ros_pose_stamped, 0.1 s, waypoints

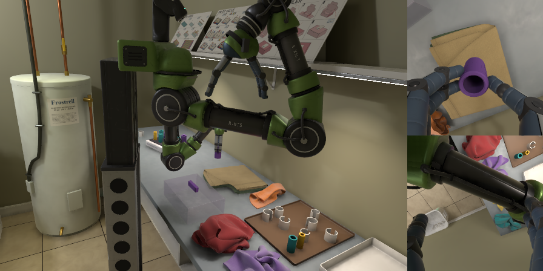R 233 -344 1480, 0 0 -100, 100 0 0, 126, tips 0 -75 146, 12 74 147, -12 74 147. L 355 365 1042, 0 -1 -100, 24 97 -1, 29, tips 0 23 144, 12 -23 146, -12 -24 146. Base. Camera 37 -1031 1590, 15 94 -32, 99 -15 5
right_pose: {position: {x: 0.2326, y: -0.3435, z: 1.4796}, orientation: {x: -0.707, y: -0.707, z: 0.001, w: 0.002}}
right_gripper: {position: 0.1261}
right_thumb: {thumb_x: 0.0000, thumb_y: -0.0748, thumb_z: 0.1456}
right_index: {index_x: 0.0115, index_y: 0.0736, index_z: 0.1467}
right_middle: {middle_x: -0.0115, middle_y: 0.0736, middle_z: 0.1467}
left_pose: {position: {x: 0.3555, y: 0.3646, z: 1.0421}, orientation: {x: 0.123, y: 0.992, z: -0.006, w: 0.000}}
left_gripper: {position: 0.0295}
left_thumb: {thumb_x: 0.0000, thumb_y: 0.0232, thumb_z: 0.1444}
left_index: {index_x: 0.0115, index_y: -0.0228, index_z: 0.1464}
left_middle: {middle_x: -0.0115, middle_y: -0.0239, middle_z: 0.1463}
base: {forward: 0.0000, left: 0.0000, turn_left: 0.000}

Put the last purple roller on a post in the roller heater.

right_pose: {position: {x: 0.2330, y: -0.3443, z: 1.4794}, orientation: {x: -0.707, y: -0.707, z: 0.001, w: 0.001}}
left_pose: {position: {x: 0.3338, y: 0.4049, z: 1.0437}, orientation: {x: 0.061, y: 0.998, z: 0.000, w: -0.002}}
left_gripper: {position: 0.0158}
left_thumb: {thumb_x: 0.0000, thumb_y: 0.0131, thumb_z: 0.1411}
left_index: {index_x: 0.0115, index_y: -0.0143, index_z: 0.1434}
left_middle: {middle_x: -0.0115, middle_y: -0.0144, middle_z: 0.1435}
base: {forward: 0.0002, left: -0.0004, turn_left: 0.000}
